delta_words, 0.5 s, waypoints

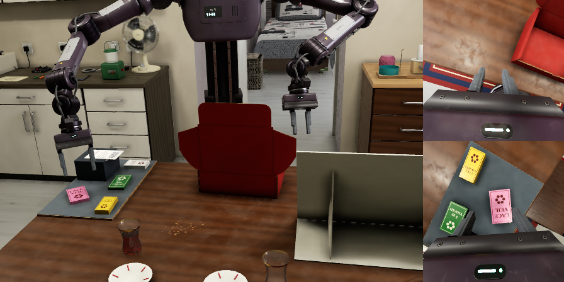R -446 565 1293, 14 94 -32, -92 0 -39, 76. L 274 513 1410, 1 90 -44, -100 0 -2, 34. Base. Camera 658, -2 35 93, 100 5 0

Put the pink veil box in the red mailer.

R left 18 down 7 near 7 ccw 1 tipleft 1 L right 0 B500500500
